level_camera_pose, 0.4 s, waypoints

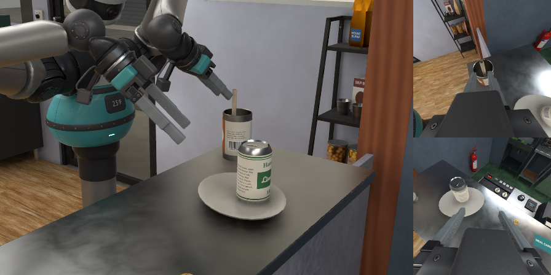R -42 261 841, 69 72 -5, -6 -1 -100, 80. L 39 268 1150, 53 65 54, 66 8 -74, 26. Camera 1679, 0 31 95, 100 -1 0
R489565460569572495494499400080 L510567537553565554566508426026

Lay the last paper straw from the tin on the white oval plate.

R490565460 L512569537552559562576500435026
